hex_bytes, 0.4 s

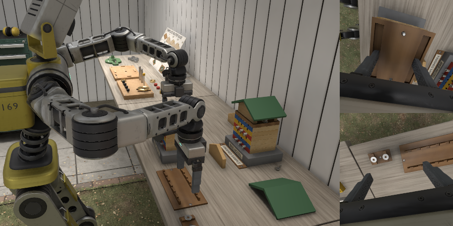R 58 534 758, 0 100 0, -30 0 95, 110. L 31 498 1124, 0 100 0, 96 0 26, 74. Base. Camera 666, 1 41 91, 100 -1 0

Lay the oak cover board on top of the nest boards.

8227319A28008008004E788F7EE70A8028007E4544800800800
